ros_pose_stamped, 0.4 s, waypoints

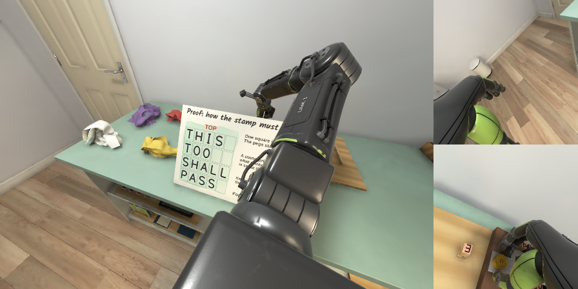R 196 -801 60, -1 0 -100, -10 -99 0, 33, tips 15 22 124, 24 71 126, 6 69 125, -10 40 61, -22 40 54. L 524 268 245, 0 0 -100, -100 0 0, 96, tips 15 12 123, 21 -106 124, 4 -106 125, -13 -107 122, -28 -104 102. Base. Head -60 40. Camera 63 -75 486, 38 -66 -65, -87 -50 0
right_pose: {position: {x: 0.1964, y: -0.8011, z: 0.0604}, orientation: {x: -0.999, y: 0.051, z: 0.005, w: 0.002}}
right_gripper: {position: 0.0330}
right_thumb: {thumb_x: 0.0146, thumb_y: 0.0221, thumb_z: 0.1242}
right_index: {index_x: 0.0239, index_y: 0.0708, index_z: 0.1255}
right_middle: {middle_x: 0.0061, middle_y: 0.0693, middle_z: 0.1249}
right_ring: {ring_x: -0.0099, ring_y: 0.0400, ring_z: 0.0609}
right_little: {little_x: -0.0217, little_y: 0.0396, little_z: 0.0544}
left_pose: {position: {x: 0.5242, y: 0.2680, z: 0.2449}, orientation: {x: 0.707, y: -0.707, z: 0.000, w: 0.001}}
left_gripper: {position: 0.0960}
left_thumb: {thumb_x: 0.0151, thumb_y: 0.0120, thumb_z: 0.1231}
left_index: {index_x: 0.0211, index_y: -0.1057, index_z: 0.1242}
left_middle: {middle_x: 0.0040, middle_y: -0.1062, middle_z: 0.1253}
left_ring: {ring_x: -0.0125, ring_y: -0.1069, ring_z: 0.1215}
left_little: {little_x: -0.0281, little_y: -0.1044, little_z: 0.1022}
base: {forward: 0.0000, left: 0.0000, turn_left: 0.000}
head: {pan: -1.052, tilt: 0.701}

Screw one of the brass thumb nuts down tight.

right_pose: {position: {x: 0.1959, y: -0.8009, z: 0.0572}, orientation: {x: -0.972, y: -0.234, z: 0.000, w: 0.001}}
right_gripper: {position: 0.0320}
right_thumb: {thumb_x: 0.0150, thumb_y: 0.0228, thumb_z: 0.1243}
right_index: {index_x: 0.0235, index_y: 0.0702, index_z: 0.1248}
right_middle: {middle_x: 0.0061, middle_y: 0.0697, middle_z: 0.1249}
right_ring: {ring_x: -0.0095, ring_y: 0.0402, ring_z: 0.0654}
right_little: {little_x: -0.0215, little_y: 0.0393, little_z: 0.0595}
left_pose: {position: {x: 0.5239, y: 0.2674, z: 0.2453}, orientation: {x: 0.707, y: -0.707, z: 0.000, w: 0.001}}
base: {forward: -0.0001, left: 0.0000, turn_left: 0.000}
head: {pan: -1.050, tilt: 0.700}
